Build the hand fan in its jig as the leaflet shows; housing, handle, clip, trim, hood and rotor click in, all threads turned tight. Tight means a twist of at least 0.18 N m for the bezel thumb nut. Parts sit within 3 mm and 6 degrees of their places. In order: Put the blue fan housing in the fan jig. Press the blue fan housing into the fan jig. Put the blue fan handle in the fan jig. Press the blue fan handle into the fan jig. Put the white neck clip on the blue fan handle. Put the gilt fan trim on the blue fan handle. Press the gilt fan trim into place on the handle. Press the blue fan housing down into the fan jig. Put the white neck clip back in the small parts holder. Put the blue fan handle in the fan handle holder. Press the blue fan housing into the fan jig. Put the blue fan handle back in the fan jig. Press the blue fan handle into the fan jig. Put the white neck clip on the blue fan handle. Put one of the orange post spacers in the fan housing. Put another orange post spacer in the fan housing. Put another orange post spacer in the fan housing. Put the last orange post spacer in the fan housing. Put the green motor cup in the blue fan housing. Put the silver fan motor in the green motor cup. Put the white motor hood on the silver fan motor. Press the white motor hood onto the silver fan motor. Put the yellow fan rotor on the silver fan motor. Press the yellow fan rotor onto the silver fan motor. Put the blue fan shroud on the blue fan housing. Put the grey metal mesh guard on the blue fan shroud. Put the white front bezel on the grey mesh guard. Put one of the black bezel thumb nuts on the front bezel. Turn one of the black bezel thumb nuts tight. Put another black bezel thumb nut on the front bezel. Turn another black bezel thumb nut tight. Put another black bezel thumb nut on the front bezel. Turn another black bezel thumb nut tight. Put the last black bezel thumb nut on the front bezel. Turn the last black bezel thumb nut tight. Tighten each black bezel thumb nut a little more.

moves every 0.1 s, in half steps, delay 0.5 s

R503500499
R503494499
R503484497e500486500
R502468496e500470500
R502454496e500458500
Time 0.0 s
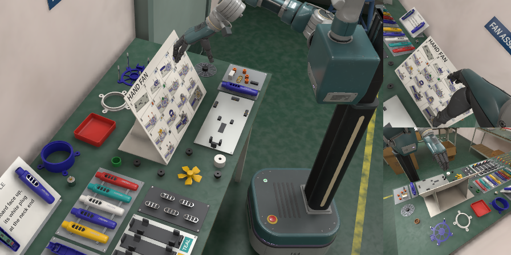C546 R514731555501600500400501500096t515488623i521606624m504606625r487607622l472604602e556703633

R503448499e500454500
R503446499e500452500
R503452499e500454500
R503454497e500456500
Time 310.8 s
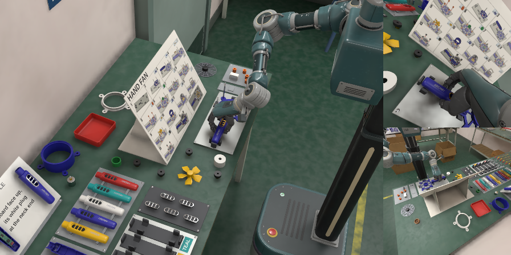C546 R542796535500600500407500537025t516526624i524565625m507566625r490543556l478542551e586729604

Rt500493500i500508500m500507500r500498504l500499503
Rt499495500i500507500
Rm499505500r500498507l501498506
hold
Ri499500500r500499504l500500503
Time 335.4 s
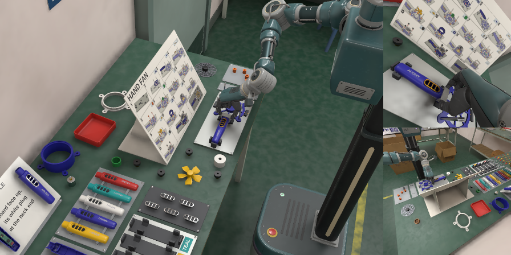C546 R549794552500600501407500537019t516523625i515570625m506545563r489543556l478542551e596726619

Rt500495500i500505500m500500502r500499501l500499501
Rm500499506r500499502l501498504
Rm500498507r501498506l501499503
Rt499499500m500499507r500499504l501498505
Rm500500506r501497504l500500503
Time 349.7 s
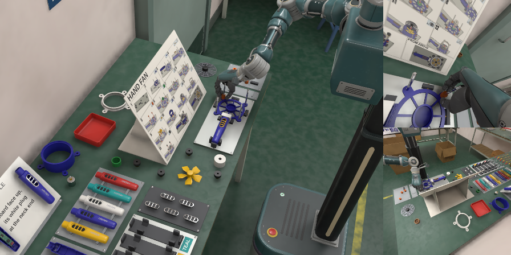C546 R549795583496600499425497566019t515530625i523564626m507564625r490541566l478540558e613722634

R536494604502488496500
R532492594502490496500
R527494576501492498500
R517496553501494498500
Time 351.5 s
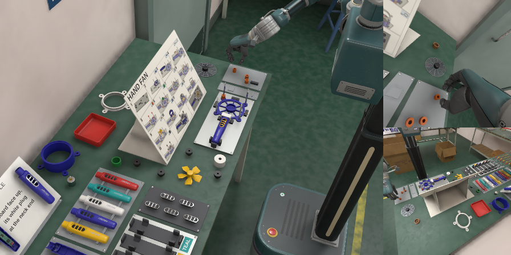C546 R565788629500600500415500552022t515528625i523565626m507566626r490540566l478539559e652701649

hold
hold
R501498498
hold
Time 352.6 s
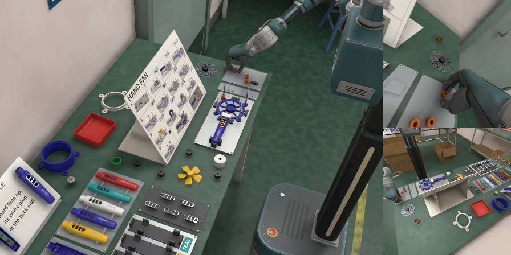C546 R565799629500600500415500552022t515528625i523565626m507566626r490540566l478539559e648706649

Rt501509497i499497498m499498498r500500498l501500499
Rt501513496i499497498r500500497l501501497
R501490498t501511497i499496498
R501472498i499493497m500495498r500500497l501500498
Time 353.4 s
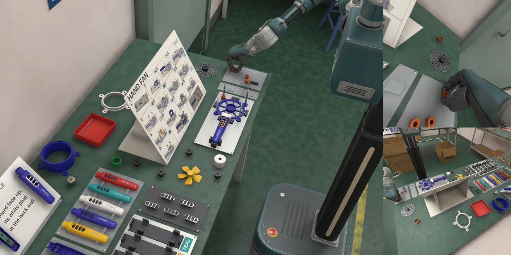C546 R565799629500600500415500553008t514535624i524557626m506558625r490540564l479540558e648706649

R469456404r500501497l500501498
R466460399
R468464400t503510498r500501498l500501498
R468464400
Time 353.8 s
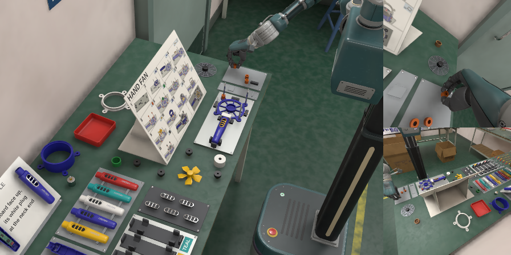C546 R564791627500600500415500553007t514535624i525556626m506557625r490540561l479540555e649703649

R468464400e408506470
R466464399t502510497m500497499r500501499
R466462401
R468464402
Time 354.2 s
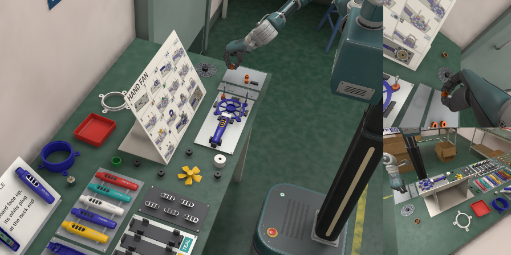C546 R557780609500600500415500553007t514535624i524556626m506557625r490541558l478541552e637703648

R468470400e410502445
R468482400e412506435
R473502415e431510443
R483526443e460522457
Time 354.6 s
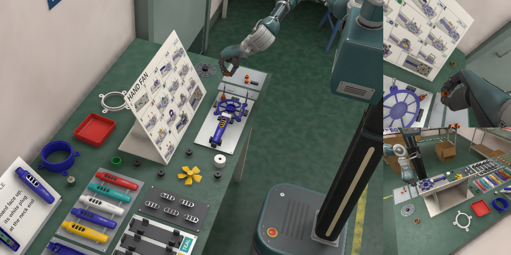C546 R550773589500600500415500552007t515535625i524556626m506557625r490541557l478542551e618705642

R493536471
R500530489
R502518496
R501508498
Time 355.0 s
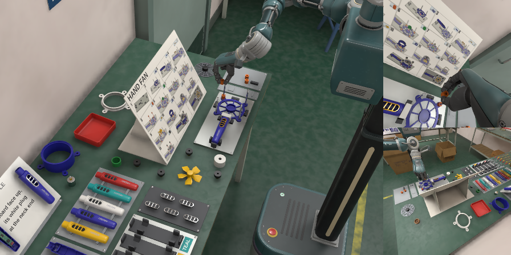C546 R543767569500600500415500553007t515535625i524556626m506557626r490542556l478542551e599707630

hold
hold
hold
hold
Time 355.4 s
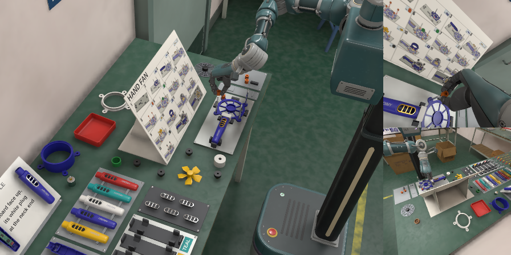C546 R540773561501600500415501553007t515535625i524556626m506557626r490542556l478542551e593711624

R502502496501500503500
R502506496502500505500
R502512494
R502516496501500503500
R501526498
R501536498
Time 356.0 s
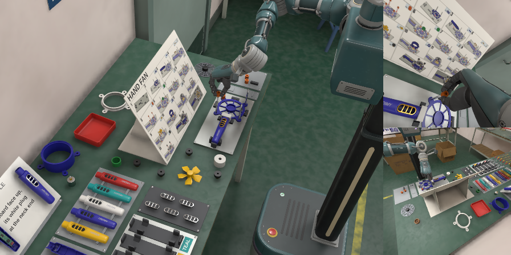C546 R540774561500600500415501552007t515535625i524556626m506557626r490542556l478542551e593712624

R501548498
R501554498e503522493
R503556499e503522493
R501550498e505524493
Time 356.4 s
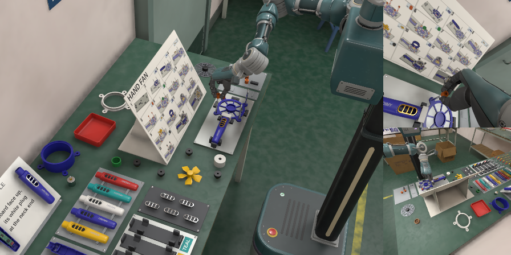C546 R540776561498600501415498552007t515535625i524556626m506557626r490542556l478542551e593714623

R502540496e504520495
R502526496e502510496
R501518498
R501514498
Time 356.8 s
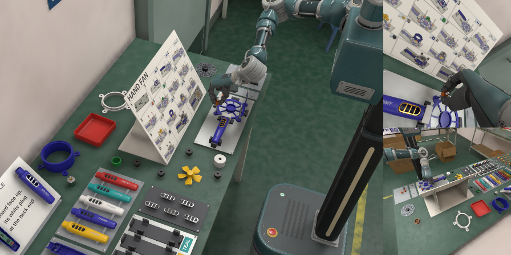C546 R540786561498600501415498553007t515535625i524556626m506557626r490542556l478542551e594718622

hold
hold
hold
hold
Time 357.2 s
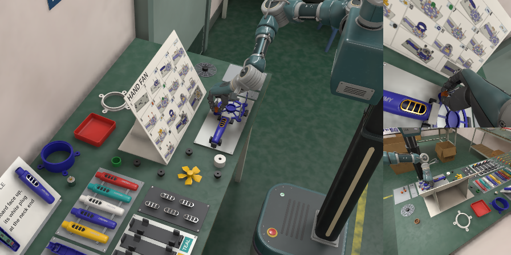C546 R540794561498600501415498553007t515535625i524556626m506557626r490542556l478542551e595722620

hold
Rt501505499i499496499m500498499
Rt500501500i500499500m500499500
Rt500499500i500501500m500501500
Rt500499500i500502500m500502500
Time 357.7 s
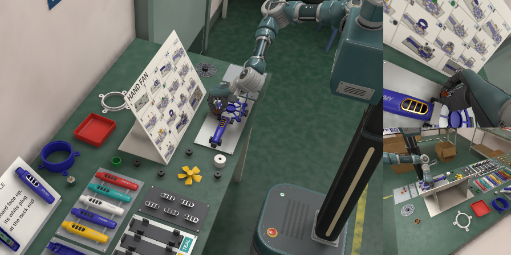C546 R540796561498600501415498552007t515535625i524556626m506557626r490542556l478542551e595723620

Rt500498500i500502500m500503500
Rt500497500i500503500m500503500
Rt500496499i499506499m500505499r500500503l501498502
Rt501498499i499505499m500503499r500499504l501498503
Rr500497505l500498506
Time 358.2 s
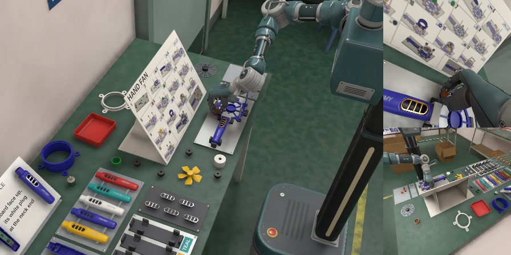C546 R540796561498600501415498553009t514534625i524557627m506558626r490542556l478542551e595723620

Rt501500500i500501500r500499506l500499505
Ri500499500
Rr500501503
Rr500500502l500500502
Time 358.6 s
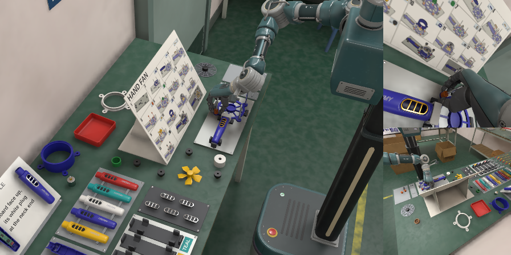C546 R540796561498600501415498553016t514531625i524561626m506562626r490542557l478541551e595723620

Rt501499501
hold
R501484498t501497501i500502500m500502501
R501456498t501497500m500502500
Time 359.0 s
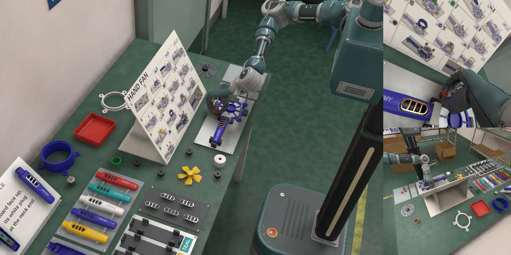C546 R540796561498600501415498553018t515531624i523564626m506564625r490540564l478539558e595723620

R501424498
R501400498t500500499e492448518
R508390508500496500500e500440526
R518394525500492500500e519436543
R534418549500486500500t499500500e550440562
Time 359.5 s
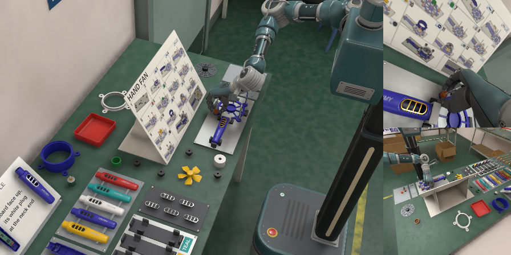C546 R540794561498600501415498552021t515529625i523564625m506565625r490540566l478539559e595722620

R547448574501482498500
R556476589501478498500
R561492593501476498500
R560500595501474498500
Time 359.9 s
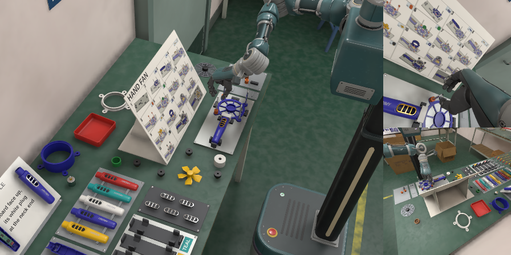C546 R541774562497600500414498551022t516528624i523565625m506566625r490540566l478539559e594713624

R560502595501474498500e656466552
R560502595501474498500e657462535
R561502593501476498500
R561508593499476497500
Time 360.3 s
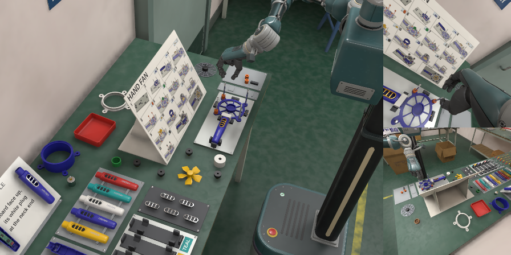C546 R551764578498600500408498539022t515528624i523565625m506566625r490540566l478539559e610703639

R559520592499476497500
R549544579501478498500
R535574556500484500500
R520586530500492500500
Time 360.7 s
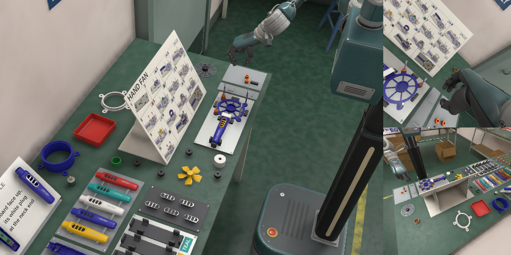C546 R564765598499600500402499521022t515528624i523565625m506566625r490540566l478539559e641697649

R511578511
R503556499
R502536496
R502518496
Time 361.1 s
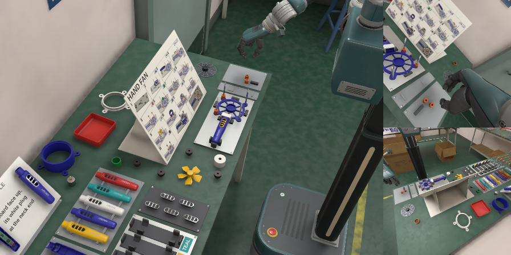C546 R575771615500600500400500505022t515528624i523565625m506566625r490540566l478539559e668693648

R501506498
hold
hold
hold
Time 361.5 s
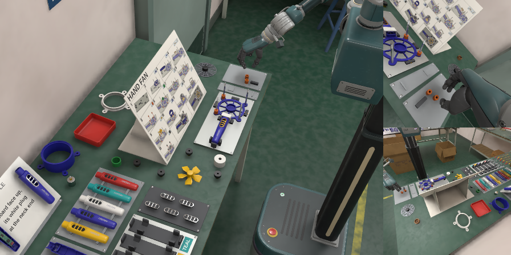C546 R577786618500600499400500503022t515528624i523565625m506566625r490540566l478539559e666696648

hold
R502522496
R501544498
R501550498
R501538498
R503528499
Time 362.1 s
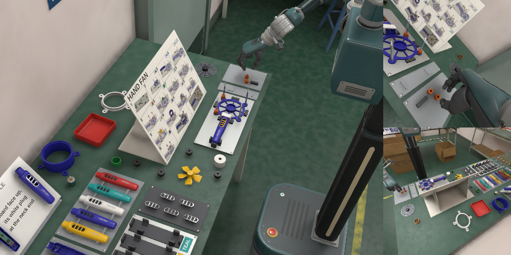C546 R577787618500600500400500503022t515528624i523565625m506566625r490540566l478539559e665697649

R501518498e488502502
R501508498
hold
hold
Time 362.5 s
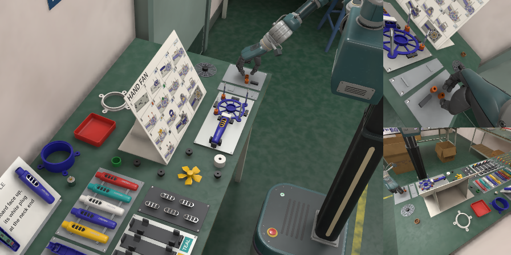C546 R577795618500600499400500503022t515528624i523565625m506566625r490540566l478539559e662700649

hold
hold
Rt500504500i500495500m500496500
hold
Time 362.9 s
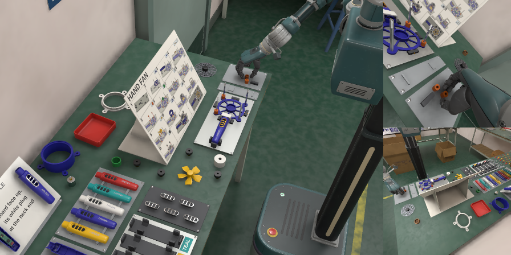C546 R577799618500600500400500503022t515528624i523565625m506566625r490540566l478539559e660701649

Rt500504500i500494500m500496500
Rt500504500i500494500m500496500
Rt500504500i500494500m500496500
Rt500499500i500499499m500496500
Ri500500499m500495500
Rm500495500
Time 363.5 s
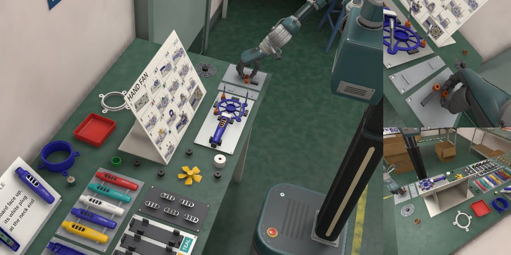C546 R577799618500600500400500503016t515531624i523562626m506563625r490540566l478539559e660701649

Rt501505499i500497500m500500499
Rt501510498i499496499m500501499r500500498l501500498
R501490498t500507498r500500497
R501474498t500505499m500499499l501500497
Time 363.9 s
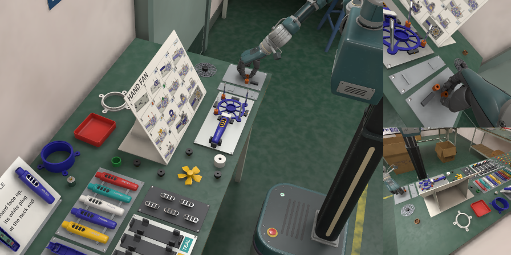C546 R577799618500600500400500503010t515533625i524557626m506558625r490540566l478539559e660701649

R498452488502494501500m500497499r500500497
R495434472502488501500t501505499i500496499l500500498
R490430450500480500500r499500497l500501498
R486442431498470499500r499501498
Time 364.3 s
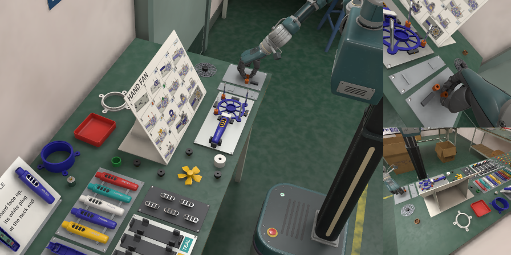C546 R577799618500600500400500503009t515533624i524557625m506557625r490540565l478539559e660701649

R484458419501464498500
R482466414500462500500i499497499r500501499l500501499
R482468414500462500500
R484466415500462500500e441488501
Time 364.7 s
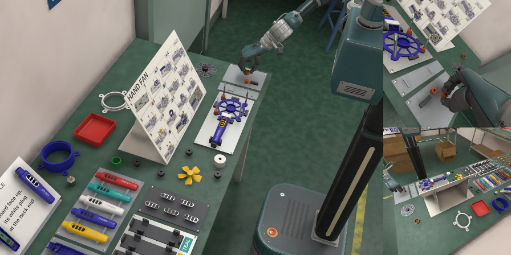C546 R577790616500600500400500500009t515533624i523557625m507557625r491540562l479539556e663698649

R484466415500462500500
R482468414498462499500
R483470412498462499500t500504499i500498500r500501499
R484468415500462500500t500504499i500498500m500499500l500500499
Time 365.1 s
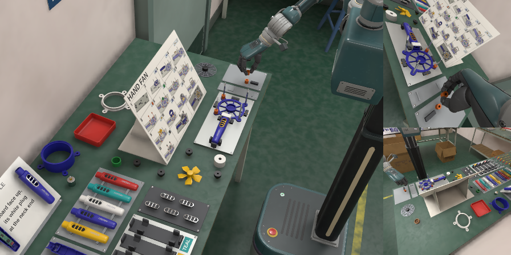C546 R573780601500600500403500476008t515533624i524556625m507557625r490541560l479540554e657696650

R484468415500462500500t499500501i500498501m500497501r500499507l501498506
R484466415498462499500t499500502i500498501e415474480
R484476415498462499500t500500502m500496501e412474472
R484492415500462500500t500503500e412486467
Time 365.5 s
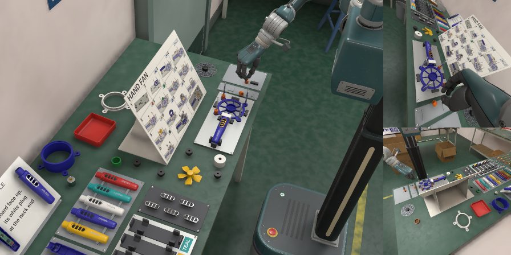C546 R569774584501600500413500451002t516538623i523554624m506555624r490541559l478541554e644694650

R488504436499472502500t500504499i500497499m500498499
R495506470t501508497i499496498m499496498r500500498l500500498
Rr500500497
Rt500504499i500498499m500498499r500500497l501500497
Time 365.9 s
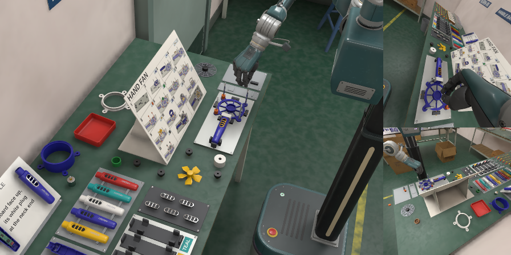C546 R565767567501600500430500429000t515539624i523552626m506553625r490540564l479539558e627691647

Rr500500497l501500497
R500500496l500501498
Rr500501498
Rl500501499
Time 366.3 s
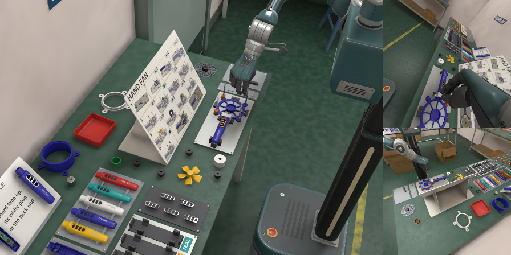C546 R562766554501600500445500416000t515541624i524550625m506551625r490540566l479539559e613689641

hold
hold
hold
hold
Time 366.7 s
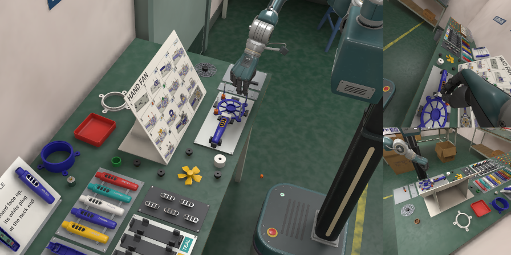C546 R562766555500600499445500417000t515541624i524550625m507550625r490540562l479539556e614689641

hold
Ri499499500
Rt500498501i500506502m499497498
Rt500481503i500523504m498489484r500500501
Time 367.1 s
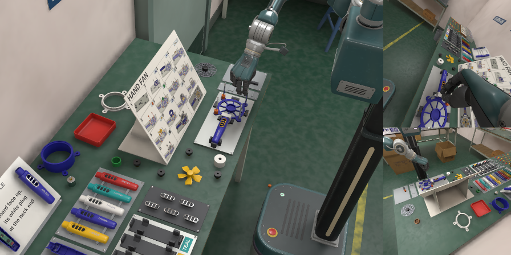C546 R562766555500600499445500417000t515541624i524550625m507551625r490541561l479540555e613689641

Rt499463502i497540502m498487467r500500502l500500502
Rt500455498i495542498m500494460r500499504
Rt501467497i492533495m501504468r500499505l500500503
Rt501479496r500499503
Ri496508498m501503494
Rt500496499m501501498l500499501
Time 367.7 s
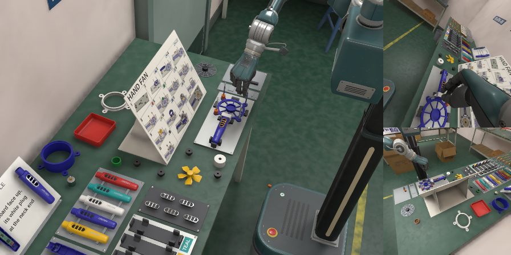C546 R562766555500600499445500417001t515536626i524558628m506546621r490541561l479540555e613689641

hold
B500500499
Rl500500501 B497503493
B492509482
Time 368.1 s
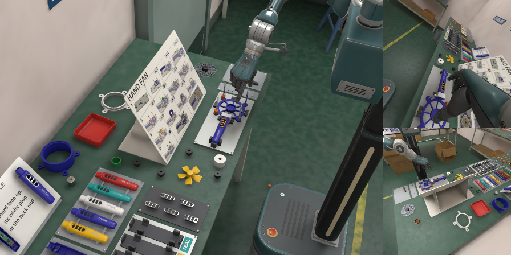C546 R562766555500600499445500417067t515492624i517603625m505542577r490540566l479540558e613689641

B486516469
B481523456
B477529445
B474534436
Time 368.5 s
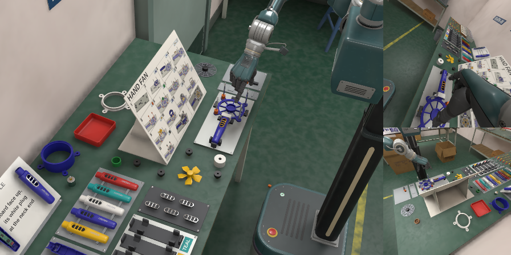C546 R562766555500600499445500417072t515488623i516604624m506543575r490540566l478539559e614689641

B471537429
B470540423
B469541420
B469542420
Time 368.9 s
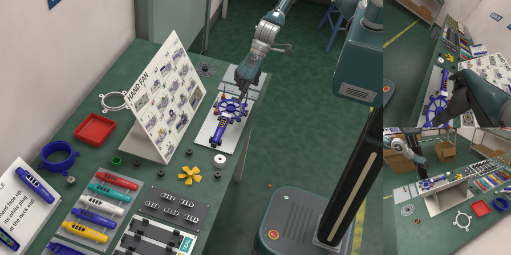C546 R567766555500600499438499421071t515488623i516604624m506543575r490540566l478539560e625689637

B469541422
B470539426
B473535433
B476530441
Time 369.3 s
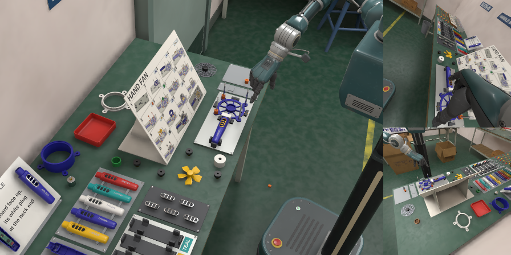C546 R581766552500600499424499435071t515488623i516604624m506543575r490540566l478539560e654689621

B480525451
B484519462
B490512475
B495505488
